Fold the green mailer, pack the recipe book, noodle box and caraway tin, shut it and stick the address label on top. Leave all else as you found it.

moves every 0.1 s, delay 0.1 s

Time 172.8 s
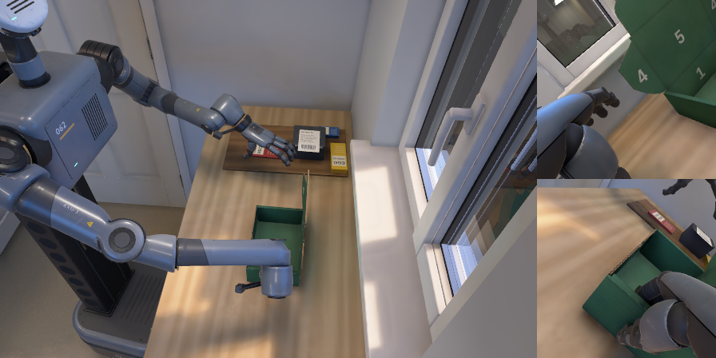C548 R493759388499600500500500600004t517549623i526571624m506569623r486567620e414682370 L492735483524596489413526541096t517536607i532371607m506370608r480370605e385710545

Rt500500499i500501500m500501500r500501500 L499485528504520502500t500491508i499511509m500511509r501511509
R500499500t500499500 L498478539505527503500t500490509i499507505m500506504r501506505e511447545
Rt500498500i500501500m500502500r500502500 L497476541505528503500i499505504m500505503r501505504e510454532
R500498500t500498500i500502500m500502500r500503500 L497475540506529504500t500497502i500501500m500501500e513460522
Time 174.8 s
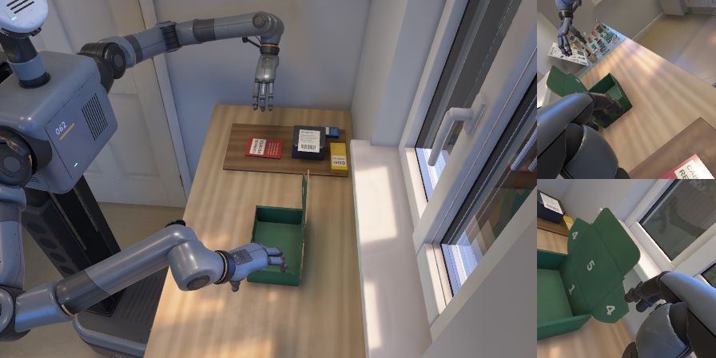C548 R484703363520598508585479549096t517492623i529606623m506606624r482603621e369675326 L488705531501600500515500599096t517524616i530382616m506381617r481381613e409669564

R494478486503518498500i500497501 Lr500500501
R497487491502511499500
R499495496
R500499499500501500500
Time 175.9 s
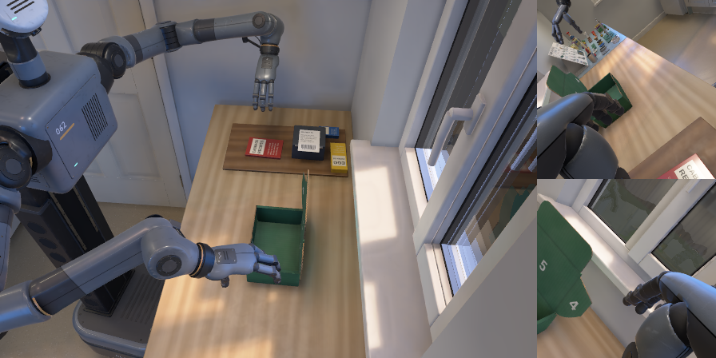C548 R481693357525597506594474522093t517492623i529601625m506602624r482602621e362673324 L488705531501600500515500599096t517524617i530382616m506380617r481381614e409669564

hold
R500501499 L500501500
R500505499e499503499 L500505500e501506499
R500511500e499509499 L500511500e501512499
R500517500e500516500 L500517500e501517500
R500522500e499521500 L500522500e501520500
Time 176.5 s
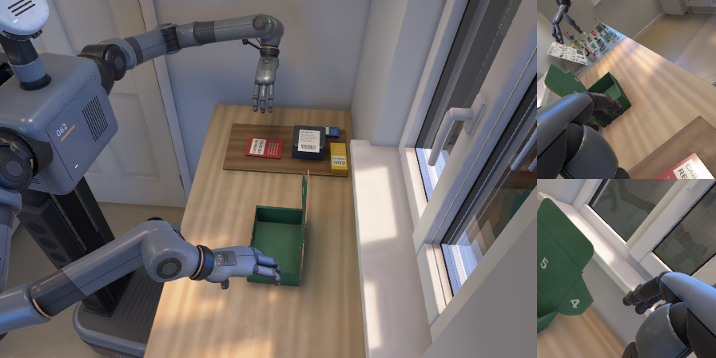C548 R481695356525597506594474522093t517492623i529601625m506602624r482602621e361674324 L488708531501600500515500599096t517524617i530382616m506380617r481381614e409672564

R500526500e499523500 L500526500e500522500
R500524500e500523500 L500524500e501522499
R500521500e500521500 L500521500e501521499
R500518500e500519500 L500518500e501519500
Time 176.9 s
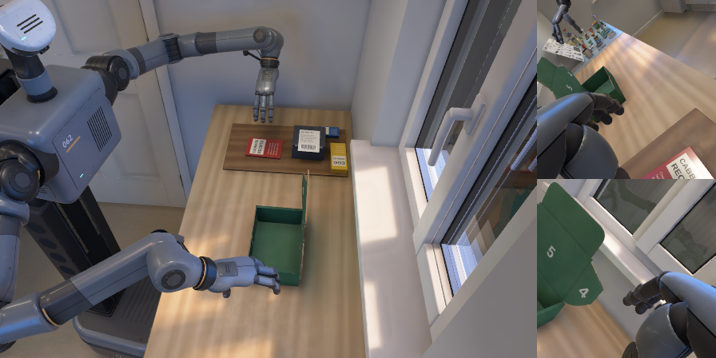C548 R481706356525597506594474522093t517492623i529601625m506602624r482602621e361684324 L488718531501600500515500599096t517524617i530382616m506380617r481381614e409681564

R500519500e500519500 L500519500e501519500
R500518500e500519500 L500518500e501519500
R500519500e500519500 L500519500e501519500
R500519500e500519500 L499519500e500519500
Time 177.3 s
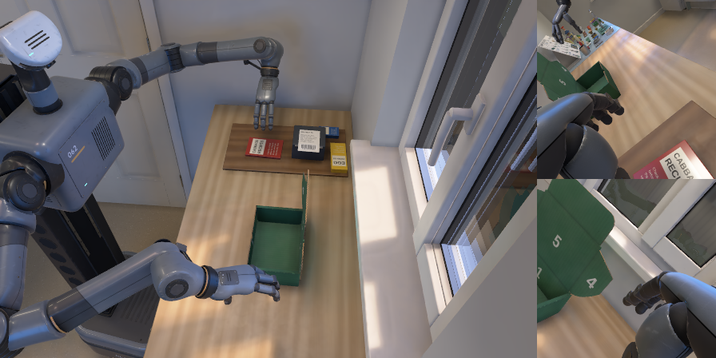C548 R481714356525597506594474522093t517492623i529601625m506602624r482602621e361693324 L488727531501600500515500599096t517524617i530382616m506380617r481381614e409690564

R499518500e500519500 L499518500e500519500
R499517500e500519500 L500517500e501518500
R500518500e500519500 L500518500e501519500
R500519500e500518500 L500519500e501519500
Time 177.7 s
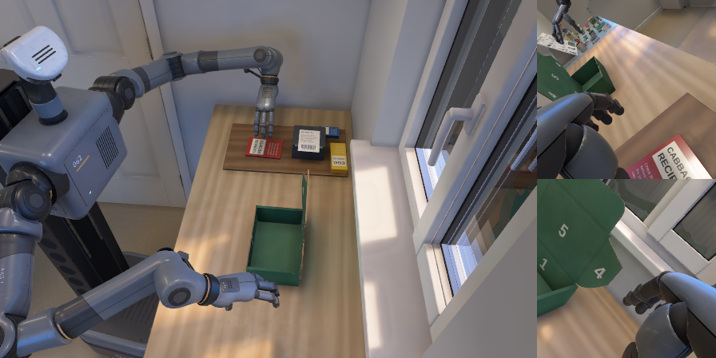C548 R481722356525597506594474522093t517492623i529601625m506602624r482602621e361701324 L488735531501600500515500599096t517524617i530382616m506380617r481381614e409698564

R500519500e500519500 L500519500e501519500
R500518500e500519500 L500518500e501519500
R500514500e501517499 L499514500e501517500
R500507500e501511499 L500508500e501511500
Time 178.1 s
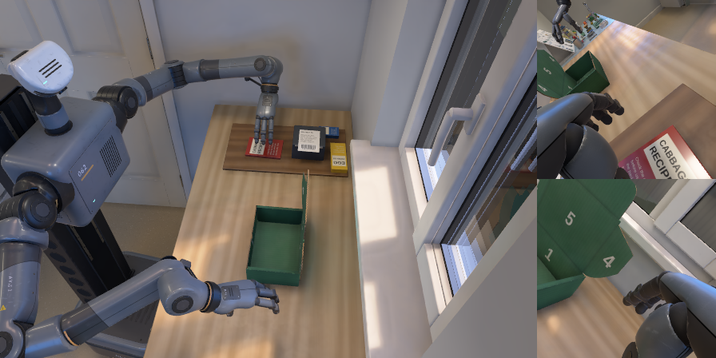C548 R481731356525597506594474522093t517492623i529601625m506602624r482602621e361709324 L488743531501600500515500599096t517524617i530382616m506380617r481381614e409707564

L500502500
hold
hold
hold
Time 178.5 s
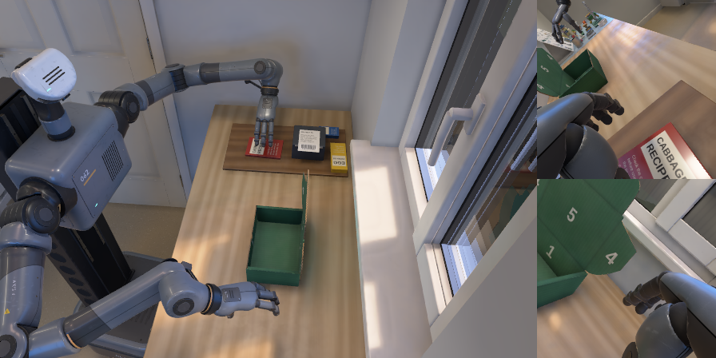C548 R481732356525597506594474522093t517492623i529601625m506602624r482602621e362712324 L488745531501600500515500599096t517524617i530382616m506380617r481381614e409709564

hold
L500507500500501501500
L499513500
L500510500
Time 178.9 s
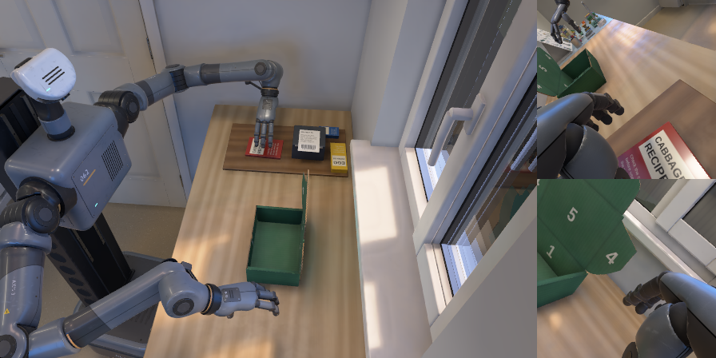C548 R481732356525597506594474522093t517492623i529601625m506602624r482602621e362712324 L488747531500600500516500599096t517524617i530382616m506380617r481381614e409710564

hold
hold
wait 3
L500499500
hold
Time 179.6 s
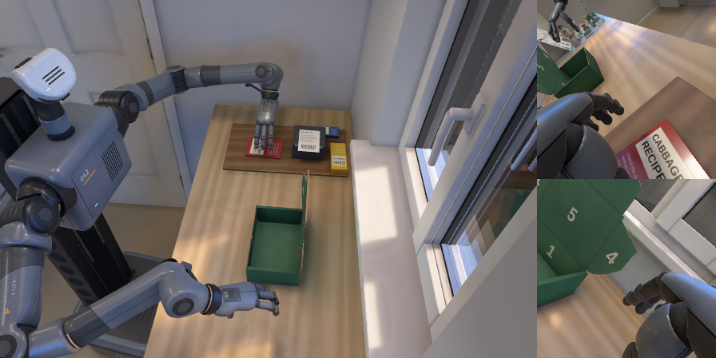C548 R481733356525597506594474522093t517492623i529601625m506602624r482602621e362712324 L488749531500600500516500599096t517524617i530382616m506380617r481381614e409711564

hold
hold
L500510500
L501519500
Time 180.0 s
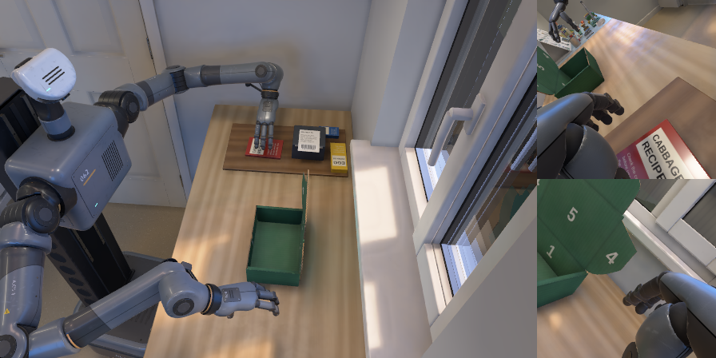C548 R481733356525597506594474522093t517492623i529601625m506602624r482602621e362712324 L488749531500600500516500599096t517524617i530382616m506380617r481381614e409711564

L501522500
L501521500
L501517500
L501510500
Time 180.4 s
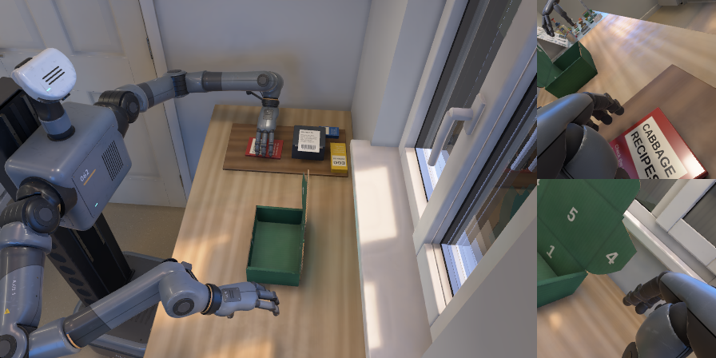C548 R481733356525597506594474522093t517492623i529601625m506602624r482602621e362712324 L489759531500600500516501599096t517524617i530382616m506380617r481381614e409715562

L500505499501501500500
hold
L500500500500500500500
hold
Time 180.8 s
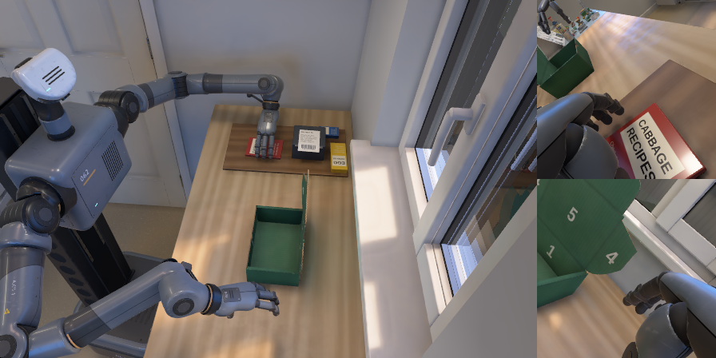C548 R481733356525597506594474522093t517492623i529601625m506602624r482602621e362712324 L489760531500600500517500599096t517524617i530382616m506380617r481381614e410715562

hold
L500502500
L500504500
L500505500
